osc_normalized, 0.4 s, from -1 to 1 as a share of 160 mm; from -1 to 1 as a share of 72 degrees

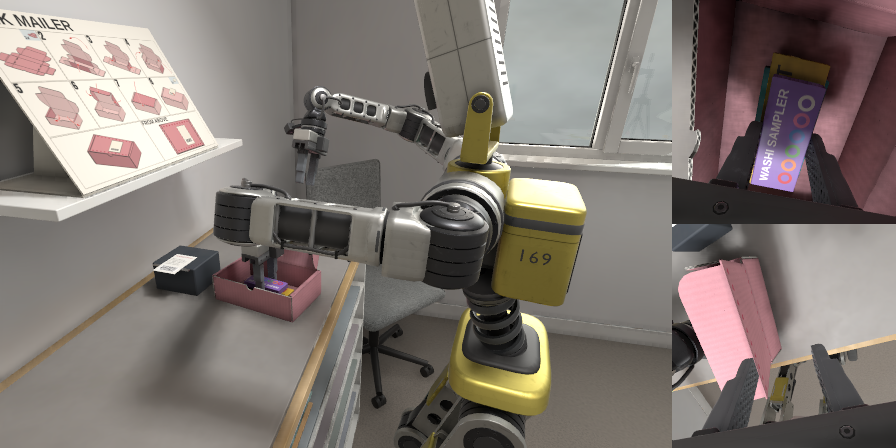R 475 -186 262, 1 34 -94, -3 -94 -34, 49. L 483 8 56, 0 0 -100, -4 -100 0, 39. Base. Camera -8 721 543, 37 -85 -37, -92 -40 1

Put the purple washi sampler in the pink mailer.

[0.000, 0.000, 0.000, 0.000, 0.000, 0.000, 0.11, 0.002, 0.001, -0.001, 0.000, 0.000, 0.000, 0.05, 0.000, 0.000, 0.000]
